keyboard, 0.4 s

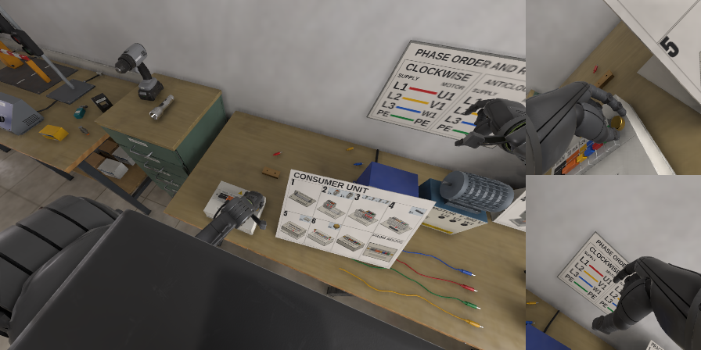R 453 310 321, 17 89 43, 33 -46 82, 42, tips 13 2 104, 13 77 105, 5 37 63, -8 34 56, -18 33 50. L -26 692 285, 0 100 1, -38 1 -93, 4, tips 2 -27 105, 26 -49 106, 6 -38 58, -8 -35 52, -18 -34 47. Base. Head 22 58. Camera 1552, 0 85 53, 100 0 0

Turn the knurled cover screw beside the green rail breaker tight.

R> x1 L> z9 thumb 15 4 0 index -14 -3 0
